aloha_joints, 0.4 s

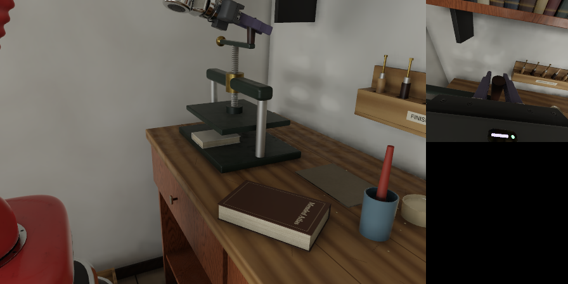R joints -31 21 92 -90 26 -79, 762 303 387, 94 5 -34, 5 -100 0, 33. Camera 220 -594 429, 36 86 -35, 92 -39 -1
[-0.538, 0.362, 1.600, -1.579, 0.454, -1.385, 0.26]

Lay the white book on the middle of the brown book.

[-0.539, 0.359, 1.602, -1.559, 0.454, -1.407, 0.41]
